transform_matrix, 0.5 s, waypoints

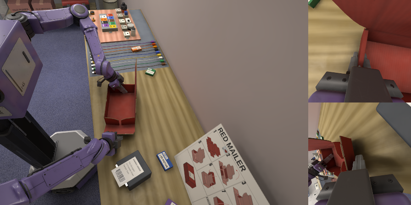R 497 -228 55, 39 57 -72, -7 -77 -64, 0. L 537 108 24, 50 -2 -87, -8 -100 -3, 14. Base. Camera 539 -612 832, 16 60 -79, 98 -15 9
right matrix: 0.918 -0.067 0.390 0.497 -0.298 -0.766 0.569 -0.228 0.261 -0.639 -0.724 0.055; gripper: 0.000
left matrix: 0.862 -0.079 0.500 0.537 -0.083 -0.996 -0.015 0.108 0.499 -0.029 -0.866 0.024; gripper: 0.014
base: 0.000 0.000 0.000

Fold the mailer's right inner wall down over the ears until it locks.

right matrix: 0.855 -0.061 0.514 0.511 -0.418 -0.668 0.616 -0.173 0.306 -0.742 -0.597 0.070; gripper: 0.048
left matrix: 0.845 -0.077 0.529 0.540 -0.095 -0.995 0.006 0.108 0.526 -0.055 -0.849 0.015; gripper: 0.000
